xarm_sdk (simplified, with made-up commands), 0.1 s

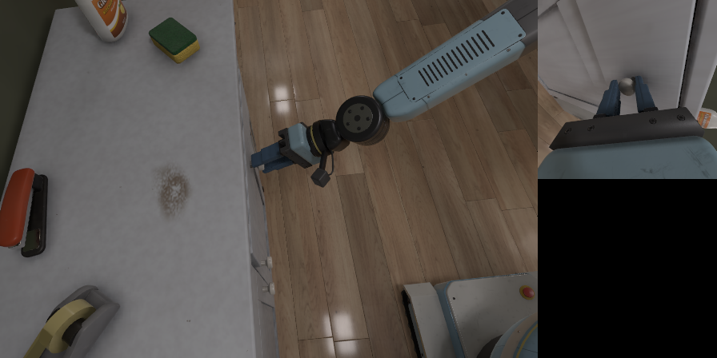R 571 741 61, 0 86 -51, 0 51 86, 28. Camera 265 713 645, 41 3 -91, -9 -99 -7
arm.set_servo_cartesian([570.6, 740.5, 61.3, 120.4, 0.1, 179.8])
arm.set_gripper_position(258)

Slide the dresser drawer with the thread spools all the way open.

arm.set_servo_cartesian([569.3, 715.8, 60.7, 119.8, 0.1, 180.0])
arm.set_gripper_position(2)
